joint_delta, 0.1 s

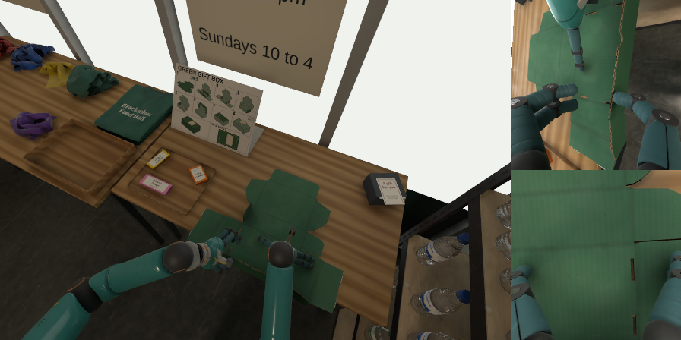R joints 55 -6 -1 61 -6 -85 109, 617 -64 3, 36 -1 -93, 0 -100 1, 126, tips 0 -97 131, 12 102 130, -12 103 128. L joints 42 31 -29 111 37 -83 50, 514 81 93, 50 -34 -80, -86 -8 -50, 46, tips 0 32 135, 12 -31 130, -12 -31 130. Torso joints 482. Base. Camera 332 -70 904, 51 23 -83, 44 -90 2

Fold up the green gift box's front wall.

R506498479460474509508500t500516510i500500501m500501500 L443535558580567492541500t500500496i500500500m500500500 B500500500
